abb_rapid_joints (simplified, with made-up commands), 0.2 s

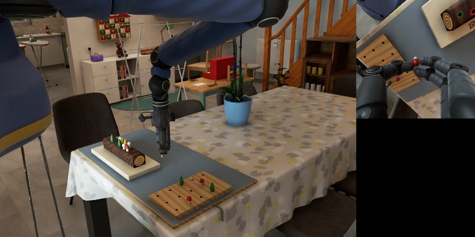R joints 84 47 -113 116 -67 -16 133, 606 -254 144, 0 0 -100, 91 41 0, 4, tips 0 -15 158, 15 15 160, -15 8 159. Torso joints 893. Camera -398 -737 670, 87 36 -34, 37 -93 -4
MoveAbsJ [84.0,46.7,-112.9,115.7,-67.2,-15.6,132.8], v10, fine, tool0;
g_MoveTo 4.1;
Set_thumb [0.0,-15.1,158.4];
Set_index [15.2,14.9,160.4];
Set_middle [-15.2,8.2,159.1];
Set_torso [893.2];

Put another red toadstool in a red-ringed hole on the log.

MoveAbsJ [84.1,40.0,-111.2,112.3,-68.6,-14.0,138.2], v400, fine, tool0;
g_MoveTo 0.0;
Set_thumb [0.0,-12.5,157.3];
Set_index [15.2,11.0,158.4];
Set_middle [-15.2,8.5,159.1];
Set_torso [894.5];
